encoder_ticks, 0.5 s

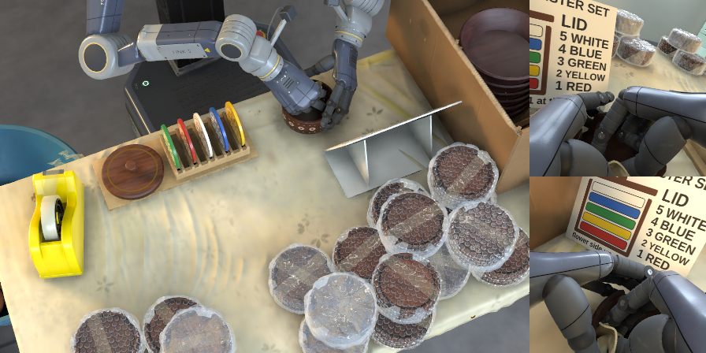R joints 27 45 -65 94 41 -65 46, 516 29 28, -11 48 -87, 98 21 -1, 0, tips 14 37 125, 27 48 124, 7 52 127, -10 43 56, -22 42 51. L joints 0 16 -4 97 46 -66 20, 519 6 39, -3 -82 -57, -100 5 -2, 96, tips 16 5 125, 31 -126 113, 5 -115 123, -13 -113 119, -28 -98 106. Torso joints 425. Camera 1364 -508 1408, -46 22 -86, 46 89 -2
2357,2554,1306,3122,2514,1308,2571,0,14,37,125,27,48,124,7,52,127,-10,43,56,-22,42,51,2047,2229,2002,3149,2568,1296,2274,96,16,5,125,31,-126,113,5,-115,123,-13,-113,119,-28,-98,106,425

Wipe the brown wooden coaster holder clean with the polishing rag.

2173,2573,1373,3102,2245,1069,3080,0,19,74,107,19,36,119,3,31,115,-10,43,56,-21,41,51,2045,2231,2001,3140,2566,1294,2280,96,14,-29,126,31,-128,112,4,-91,126,-12,-104,122,-27,-97,106,425
